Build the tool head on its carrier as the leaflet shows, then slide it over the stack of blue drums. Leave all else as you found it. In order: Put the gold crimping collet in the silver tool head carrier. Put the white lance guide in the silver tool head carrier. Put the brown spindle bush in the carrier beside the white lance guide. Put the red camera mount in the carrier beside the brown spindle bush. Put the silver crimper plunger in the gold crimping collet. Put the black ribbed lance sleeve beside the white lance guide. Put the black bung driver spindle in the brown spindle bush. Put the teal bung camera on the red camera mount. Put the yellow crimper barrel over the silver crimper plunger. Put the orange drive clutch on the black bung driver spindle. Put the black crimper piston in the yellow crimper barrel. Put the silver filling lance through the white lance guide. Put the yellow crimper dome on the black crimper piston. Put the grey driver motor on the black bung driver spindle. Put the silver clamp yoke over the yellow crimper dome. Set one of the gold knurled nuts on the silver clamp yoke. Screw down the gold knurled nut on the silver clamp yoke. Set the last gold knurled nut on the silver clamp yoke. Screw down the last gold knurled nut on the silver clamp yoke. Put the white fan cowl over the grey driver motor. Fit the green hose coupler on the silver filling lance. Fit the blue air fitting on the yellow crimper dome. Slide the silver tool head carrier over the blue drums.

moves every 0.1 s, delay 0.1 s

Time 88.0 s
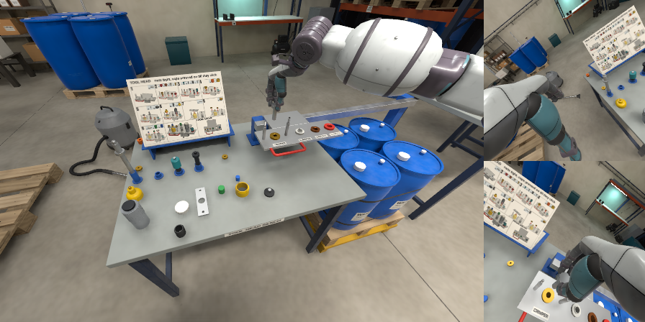C544 R534582414500600500474500597021t521535653i534575655m508578654e631537318 L337553316500600500525500403119t521514652i530370654m506370654e333554192 E486544

R505532502e504511496
R502522500
R500510499
hold
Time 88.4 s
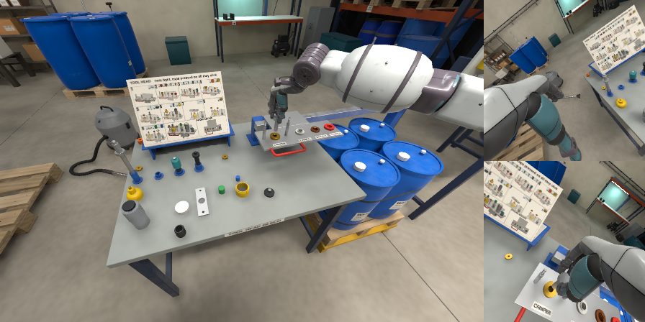C544 R536595415500600500474500596021t521535653i534575655m508578654e633542316 L337554316500600500525500403119t521514652i530370654m506370654e333554192 E486544

hold
hold
hold
R501506500500500501500
R502512500499500502500
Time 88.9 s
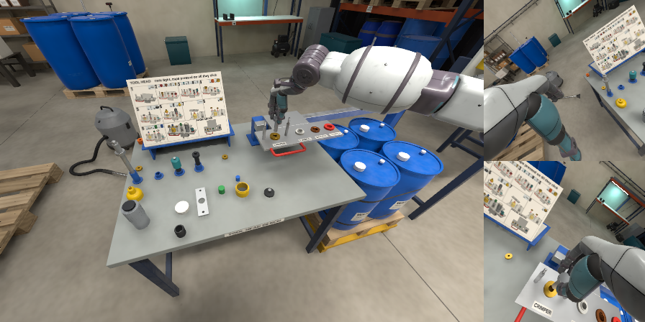C544 R536596415500600500474500596021t521535653i534575655m508578654e633543316 L337554316500600500525500403119t521514652i530370654m506370654e333554192 E486544

R502515500
R500511501
R500509500
R499507499
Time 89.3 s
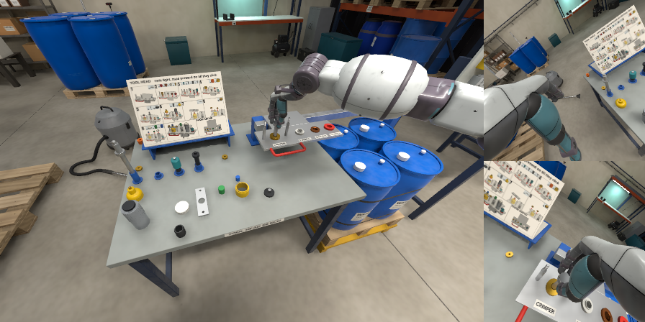C544 R537601415498600499474500596021t521535653i534575655m508578654e633545316 L337554316500600500525500403119t521514652i530370654m506370654e333554192 E486544

R500504499
R500501500
hold
hold
